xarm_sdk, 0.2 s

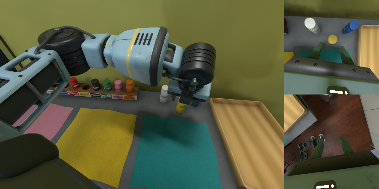R 366 -435 159, 0 0 -100, -1 -100 0, 54. L 574 64 93, 42 6 -91, 14 -99 0, 57. Base. Head 29 43. Camera 214 40 425, 64 35 -68, 48 -88 0
right.set_servo_cartesian([365.6, -435.5, 158.8, -179.9, 0.2, -0.4])
right.set_gripper_position(417)
left.set_servo_cartesian([573.5, 64.4, 92.6, -180.0, -24.8, 7.9])
left.set_gripper_position(437)
base.move(0.0, 0.0, 0.0)
head.move(28.5, 43.0)

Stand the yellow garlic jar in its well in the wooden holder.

right.set_servo_cartesian([365.7, -435.5, 158.5, -179.9, 0.2, -0.4])
left.set_servo_cartesian([586.6, 65.0, 79.8, -180.0, -24.8, 7.9])
left.set_gripper_position(418)
base.move(-0.1, 0.1, 0.0)
